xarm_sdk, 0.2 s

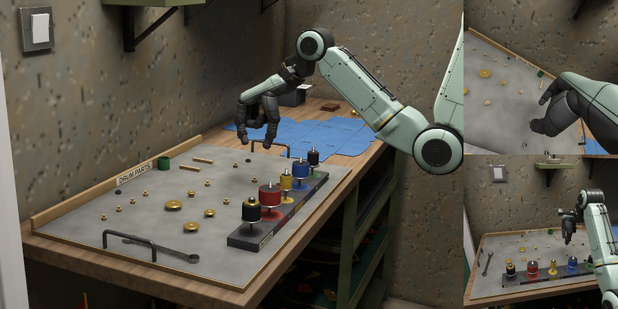R 559 82 129, -1 8 -100, 100 6 -1, 23, tips 19 27 149, 20 86 150, 8 52 90, -13 48 79. Base. Camera -164 1154 514, 57 -76 -31, -80 -60 1
arm.set_servo_cartesian([558.5, 81.9, 129.1, -179.6, -4.6, 93.4])
arm.set_gripper_position(172)
arm.move_thumb(19.2, 26.6, 149.1)
arm.move_index(19.6, 85.6, 150.5)
arm.move_middle(8.0, 52.5, 89.5)
arm.move_ring(-13.4, 48.4, 79.5)
base.move(0.0, 0.0, 0.0)

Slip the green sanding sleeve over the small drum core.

arm.set_servo_cartesian([586.5, 87.2, 124.3, -179.9, -5.6, 84.5])
arm.set_gripper_position(174)
arm.move_thumb(19.1, 26.3, 149.1)
arm.move_index(19.4, 85.4, 150.4)
arm.move_middle(7.9, 52.5, 89.9)
arm.move_ring(-13.4, 48.1, 78.7)
base.move(0.2, 0.0, 0.0)
